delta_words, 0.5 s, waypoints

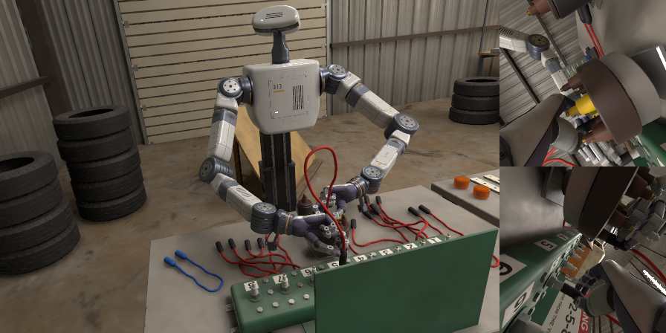R 183 544 723, 54 22 -81, 84 -2 55, 9, tips 15 35 125, 24 59 126, 6 58 126, -10 41 62, -21 40 56. L 183 529 854, -36 19 -91, 93 2 -36, 11, tips 11 -36 123, 24 -62 126, 5 -63 126, -10 -43 56, -22 -42 51. Base. Camera 674, -3 37 93, 100 9 0

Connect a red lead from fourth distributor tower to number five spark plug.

R right 3 up 3 near 2 tipaway 0 close 9t499511496i500496499m500495498r500500501l500500502 L left 1 up 3 tipnear 1 close 11t510460477i496524490m500523488r500500500l500500500 B500500500
